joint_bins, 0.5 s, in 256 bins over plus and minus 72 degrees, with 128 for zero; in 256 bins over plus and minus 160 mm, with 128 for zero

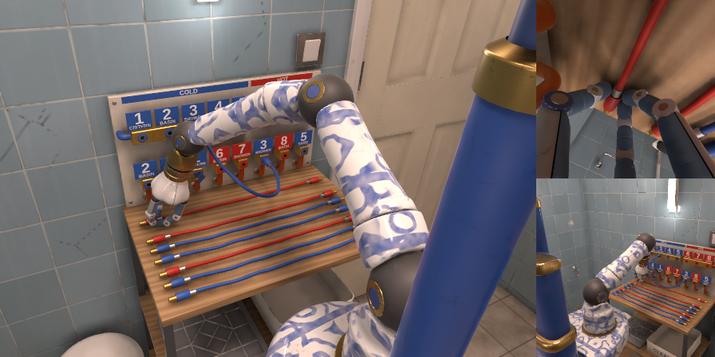R joints 17 58 45 82 -36 39 -137, 648 169 15, 20 29 -94, -97 21 -14, 11, tips 0 -27 147, 4 2 147, -8 3 149. Torso joints 461. Base. Camera -172 389 675, 70 -46 -54, -52 -85 4

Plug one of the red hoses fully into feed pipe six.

131 121 132 132 131 131 129 46 128 142 121 112 119 113 145 119 112 128 128 128 128
